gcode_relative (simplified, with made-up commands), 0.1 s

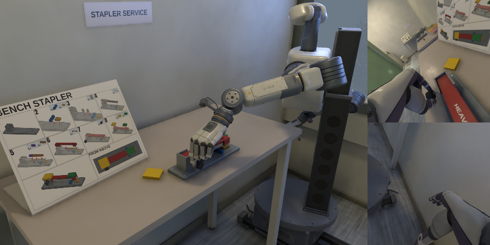R 101 -380 462, 0 0 -100, 97 26 0, 96, tips 15 -12 123, 21 106 124, 4 106 125, -13 107 122, -28 104 102. L 278 815 854, 8 16 -98, -33 -93 -18, 11, tips 15 -28 124, 15 -62 126, 7 -45 62, -10 -43 56, -22 -41 51. Base. Camera -40 1607 1339, 39 -84 -38, -91 -42 0

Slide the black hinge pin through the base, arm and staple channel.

T2 G91 G1 X2.2 Y-0.8 Z0.4 A0.0 B0.0 C0.0 S0.0
